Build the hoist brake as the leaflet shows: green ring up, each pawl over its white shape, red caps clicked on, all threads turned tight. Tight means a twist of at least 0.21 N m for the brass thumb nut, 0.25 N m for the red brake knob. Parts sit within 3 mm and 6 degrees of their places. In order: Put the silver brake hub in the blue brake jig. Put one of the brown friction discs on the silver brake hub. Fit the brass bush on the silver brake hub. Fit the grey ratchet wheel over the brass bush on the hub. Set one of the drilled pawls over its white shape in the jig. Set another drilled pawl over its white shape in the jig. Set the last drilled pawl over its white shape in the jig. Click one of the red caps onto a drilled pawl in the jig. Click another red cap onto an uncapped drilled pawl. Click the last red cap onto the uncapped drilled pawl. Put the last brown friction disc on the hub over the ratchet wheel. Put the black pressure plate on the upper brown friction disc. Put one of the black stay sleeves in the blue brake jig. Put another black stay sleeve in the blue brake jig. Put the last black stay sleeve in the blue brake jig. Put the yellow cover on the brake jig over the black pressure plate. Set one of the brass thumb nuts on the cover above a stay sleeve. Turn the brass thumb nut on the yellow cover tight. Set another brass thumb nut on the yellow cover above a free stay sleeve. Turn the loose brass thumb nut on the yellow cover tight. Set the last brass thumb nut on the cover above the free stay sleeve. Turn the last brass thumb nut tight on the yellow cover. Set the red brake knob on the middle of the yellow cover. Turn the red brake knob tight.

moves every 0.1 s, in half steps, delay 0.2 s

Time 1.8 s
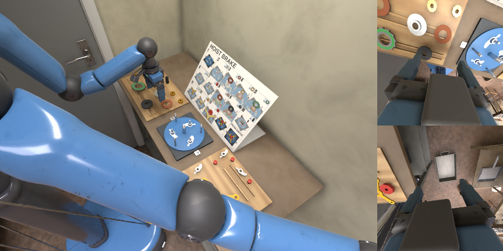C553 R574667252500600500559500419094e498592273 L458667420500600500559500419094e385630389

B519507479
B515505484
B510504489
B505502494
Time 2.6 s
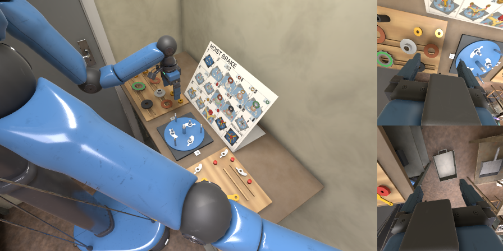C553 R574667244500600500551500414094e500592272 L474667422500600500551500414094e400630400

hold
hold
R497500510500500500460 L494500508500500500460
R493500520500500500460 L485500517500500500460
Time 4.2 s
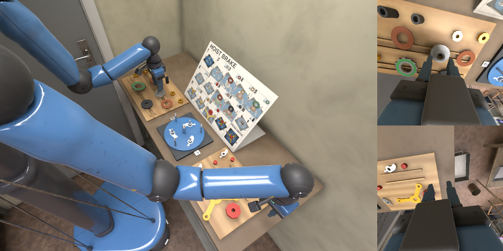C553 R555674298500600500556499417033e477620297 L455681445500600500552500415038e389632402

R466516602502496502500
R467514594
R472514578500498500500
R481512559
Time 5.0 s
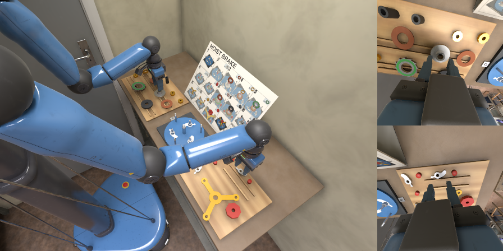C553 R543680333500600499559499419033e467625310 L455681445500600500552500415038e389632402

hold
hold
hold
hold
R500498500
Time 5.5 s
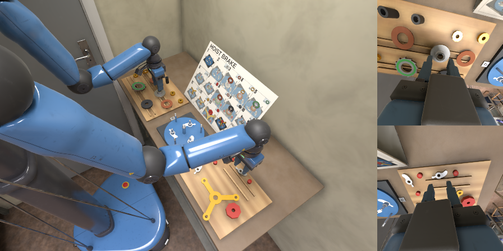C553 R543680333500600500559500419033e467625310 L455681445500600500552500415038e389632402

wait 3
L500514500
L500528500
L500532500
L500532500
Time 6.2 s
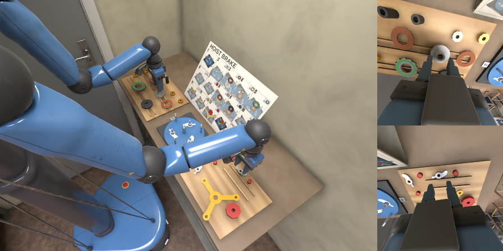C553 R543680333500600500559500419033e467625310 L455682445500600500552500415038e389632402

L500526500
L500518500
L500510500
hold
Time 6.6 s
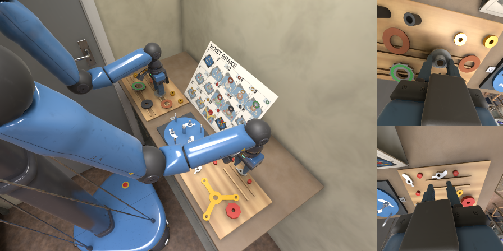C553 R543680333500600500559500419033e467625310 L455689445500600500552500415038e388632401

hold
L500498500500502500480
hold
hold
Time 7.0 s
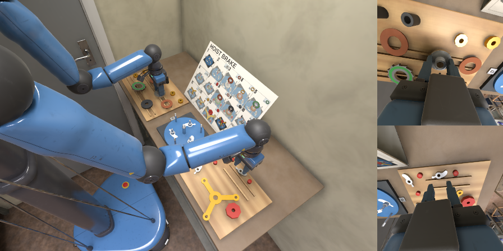C553 R543680333500600500559500419033e467625310 L455690445500600500552500415038e388632401

hold
hold
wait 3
L500480498500498500500
L500456498
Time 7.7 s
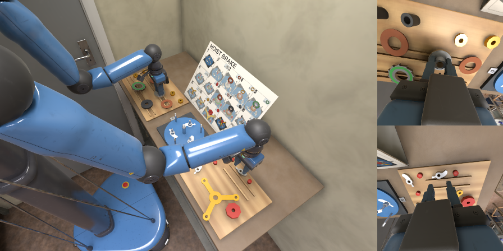C553 R543680333500600500559500419033e467625310 L455690446500600500551500414027e388632401

L504426492500494500500
L509408481500490500500
L522430459500486500500
L532464436500482500500
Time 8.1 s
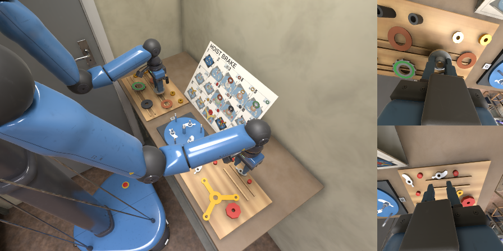C553 R543680333500600500559500419033e467625310 L455681445500600500554500416027e389632401

L543486415500478500500
L552494401498476500500
L554498393498476500500
L554498391500476500500
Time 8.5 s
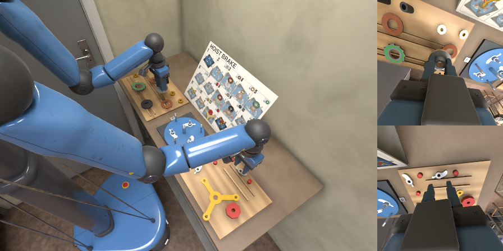C553 R543680333500600500559500419033e467625310 L462671432500600501565500424027e392632399

L556498393500476498500
L556498393498476498500
L552498397498478500500
L549498405498480500500
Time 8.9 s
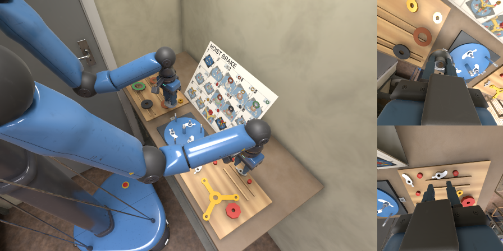C553 R543680333500600500559500419033e467625310 L475671408500600501578501437027e398631395

L542500421498484498500
L531500440500490498500
L520502463
L509506481498498500500
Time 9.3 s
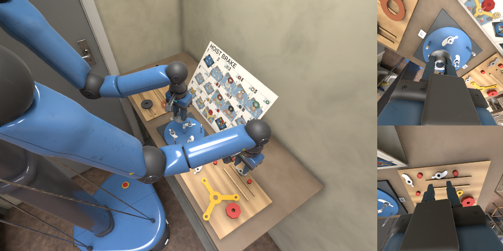C553 R543680333500600500559500419033e467625310 L485671387500600500586500449027e407628390

L504504492
L500500498
hold
hold
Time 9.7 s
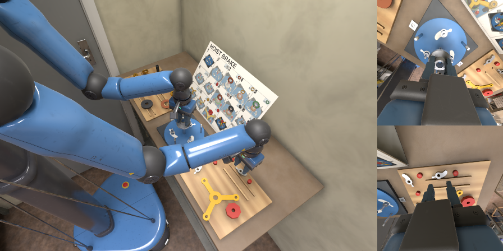C553 R543680333500600500559500419033e467625310 L488672382500600500587500452027e409627388

hold
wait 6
L500510500
L500522500498500502500
L500526500
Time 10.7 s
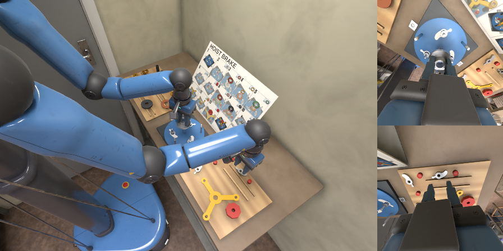C553 R543680333500600500559500419033e467625310 L488672382500600499587500451027e409627388

L502524502
L500520502
L498514500
hold
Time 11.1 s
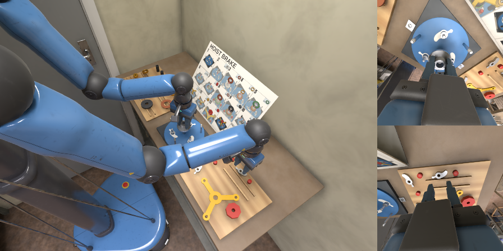C553 R543680333500600500559500419033e467625310 L488678382499600499587500451027e410627388

hold
L500498500
hold
L500500500
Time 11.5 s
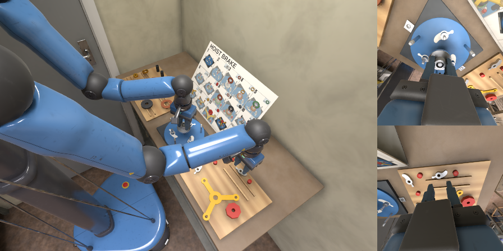C553 R543680333500600500559500419033e467625310 L488680382499600499587500451027e409627389

L500508500
L500518500
L498530500
L500536500
L500530500
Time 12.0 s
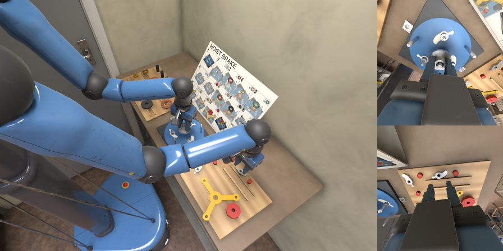C553 R543680333500600500559500419033e467625310 L488683382499600499587500451027e409627389

L498518500
L500508500
hold
hold
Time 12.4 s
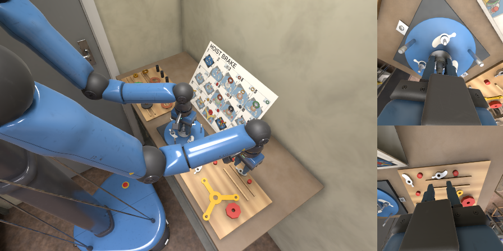C553 R543680333500600500559500419033e467625310 L488689382499600499587500451027e409627389

hold
L498500500500500500510
L498500500500500500508
hold
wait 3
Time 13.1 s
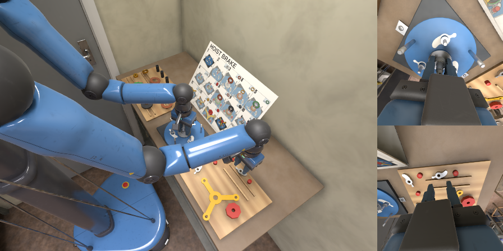C553 R543680333500600500559500419033e467625310 L488690382499600499587500451027e409627389

hold
hold
hold
hold
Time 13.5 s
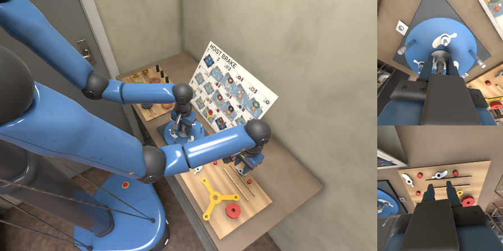C553 R543680333500600500559500419033e467625310 L488690382499600499587500451035e409627389

L500480500500500500536
L500456500
L498432506
L493420514
L482446537
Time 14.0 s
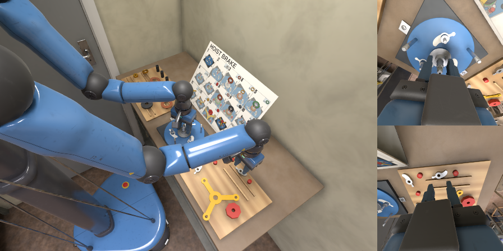C553 R543680333500600500559500419033e467625310 L488685382499600499587500451045e409627389

L470480562
L455498585500500500500
L448500599
L444500605502498500500
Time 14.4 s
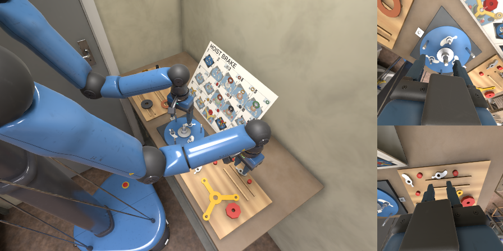C553 R543680333500600500559500419033e467625310 L484673390499600499587500451071e406628391

L444502605
L449504595502500500500
L459508581
L471532558502500500500
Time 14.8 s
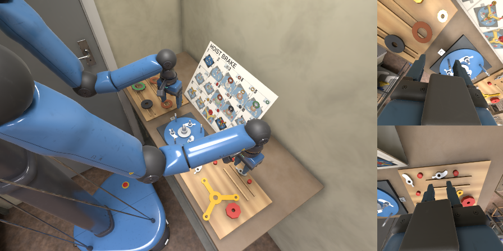C553 R543680333500600500559500419033e467625310 L472673413500600499588499452071e396631396

L482554535
L491550517
L498534504502500500500
L500518500
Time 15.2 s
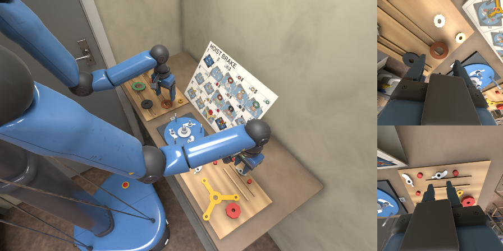C553 R543680333500600500559500419033e467625310 L465680426500600499588499452071e391632398

hold
hold
hold
hold
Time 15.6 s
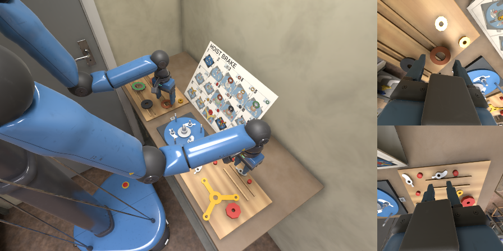C553 R543680333500600500559500419033e467625310 L465685427500600500588500452071e391632398

L500516498
L500532498
L500534498
L500526500
L500514500
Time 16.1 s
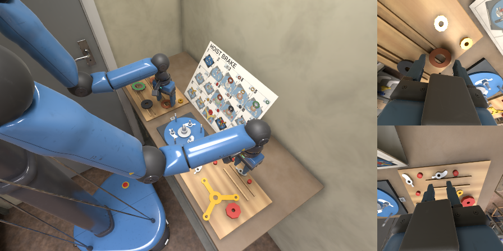C553 R543680333500600500559500419033e467625310 L465690426500600500588500452071e390632398

hold
hold
L500500500500500500479
hold
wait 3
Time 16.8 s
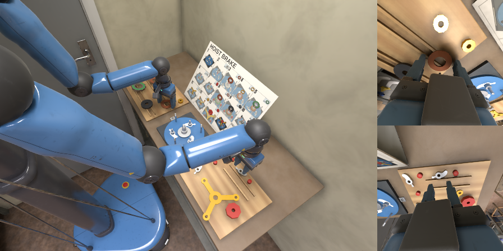C553 R543680333500600500559500419033e467625310 L465692426500600500588500452071e391632398

hold
hold
hold
L500482500
L500462498
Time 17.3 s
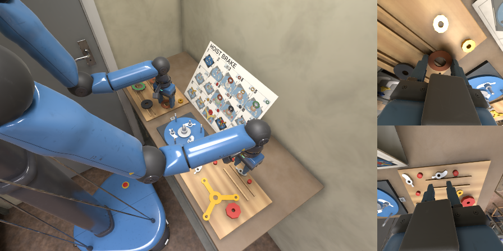C553 R543680333500600500559500419033e467625310 L465692426500600500588500452059e391632398

L502434494
L505416486
L516430469
L525456448
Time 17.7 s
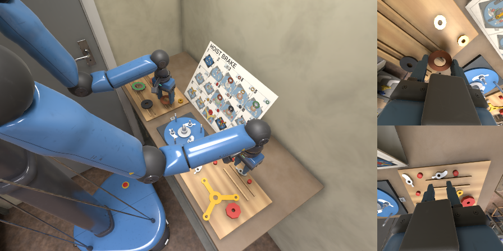C553 R543680333500600500559500419033e467625310 L466682426500600500588500452059e391632398

L536480428
L545494411
L549498405
L549500403
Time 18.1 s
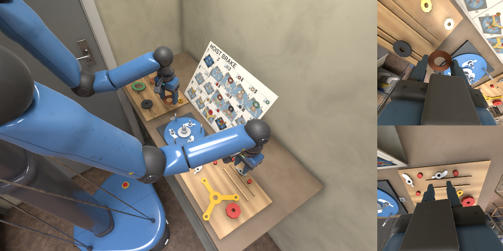C553 R543680333500600500559500419033e467625310 L472673413500600500588500452059e395631396

L547500407
L543500415
L534500432
L525500450
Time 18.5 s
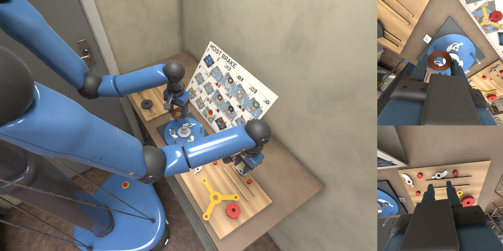C553 R543680333500600500559500419033e467625310 L483673392500600501588501452059e403629392

L516504469
L507508486
hold
L500500498
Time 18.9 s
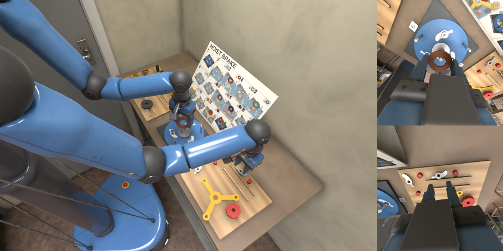C553 R543680333500600500559500419033e467625310 L488674382500600500588500452059e409627388

hold
L500500500
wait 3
L500510500506500498500
L500522500512500493500
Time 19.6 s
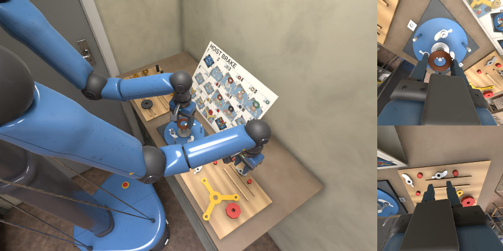C553 R543680333500600500559500419033e467625310 L488675382500600500588500452059e409627388

L498532498516500491500
L498536498518500491500
L498532498516500491500
L500524500510502493500
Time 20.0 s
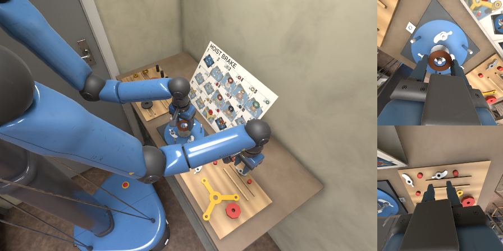C553 R543680333500600500559500419033e467625310 L488679381504600507588500452059e407628387

L498518500506500496500
L498512500
L502506502500500500500
L504502504
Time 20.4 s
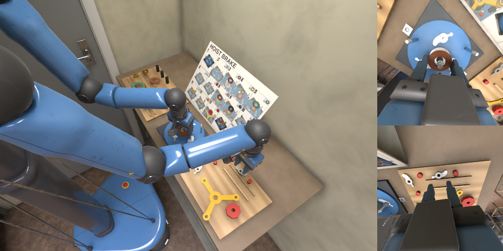C553 R543680333500600500559500419033e467625310 L488685381509598516588500452059e404629386

L502500504492500504500
L500502502484500509500
L500504502482500509500
L500504500484500509500
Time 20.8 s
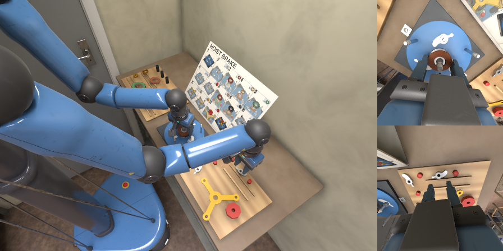C553 R543680333500600500559500419033e467625310 L488686382508599514588500452059e405628386

L498502500490500505500
hold
L500500500500500500500
hold
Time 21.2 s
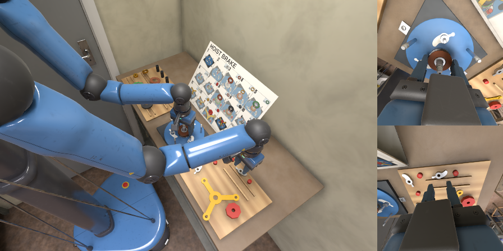C553 R543680333500600500559500419033e467625310 L488687382502600502588500452059e408627388

hold
L498506500498500502500
L498512498496500502500
L500512498
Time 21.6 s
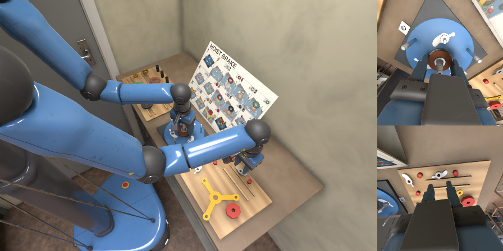C553 R543680333500600500559500419033e467625310 L488687382502600503588500452059e408627388

L500510500
hold
hold
hold
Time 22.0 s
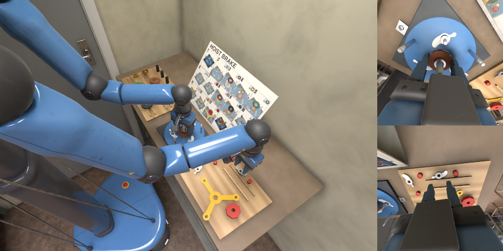C553 R543680333500600500559500419033e467625310 L488690382501600501588500452059e408627388

L500500500500500500510
L500500500500500500508
hold
hold
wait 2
